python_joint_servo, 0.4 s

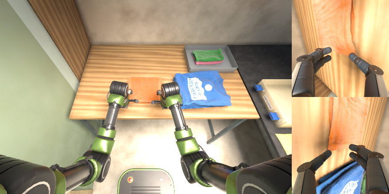R joints -14 8 98 0 -106 0, 586 -94 86, 63 16 -76, 74 18 65, 44, tips 0 -31 146, 12 30 147, -12 30 147. L joints -12 8 98 0 -106 0, 591 112 87, 63 -13 -77, -75 16 -64, 44, tips 0 31 146, 12 -30 146, -12 -30 146. Torso joints 668. Base. Head 0 57. Camera 103 0 860, 54 0 -84, 0 -100 0
right.servo_j([-0.244, 0.140, 1.715, 0.003, -1.849, -0.002])
right.gripper.move(0.044)
right.move_thumb(0.000, -0.031, 0.146)
right.move_index(0.012, 0.030, 0.147)
right.move_middle(-0.012, 0.030, 0.147)
left.servo_j([-0.214, 0.146, 1.711, -0.003, -1.856, 0.007])
left.gripper.move(0.044)
left.move_thumb(0.000, 0.031, 0.146)
left.move_index(0.012, -0.030, 0.146)
left.move_middle(-0.012, -0.030, 0.146)
torso.move(0.668)
base.move(0.000, 0.000, 0.000)
head.move(0.001, 1.001)

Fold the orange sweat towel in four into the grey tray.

right.servo_j([-0.245, 0.140, 1.698, 0.029, -1.826, 0.075])
left.servo_j([-0.226, 0.131, 1.732, 0.021, -1.847, 0.087])
